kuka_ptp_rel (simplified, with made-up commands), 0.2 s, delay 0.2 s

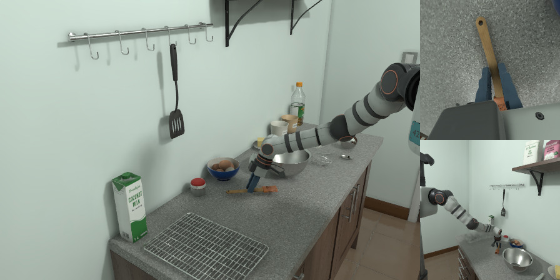R joints 6 44 55 57 -51 -26, 378 -529 37, 37 -3 -93, -7 -100 0, 17. Torso joints 930. Camera 680 589 721, -12 -92 -38, -99 14 -3

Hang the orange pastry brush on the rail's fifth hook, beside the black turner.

PTP_REL {A1 6.67, A2 0.03, A3 -1.29, A4 -4.25, A5 -7.41, A6 2.35}
GRIP(0.0)
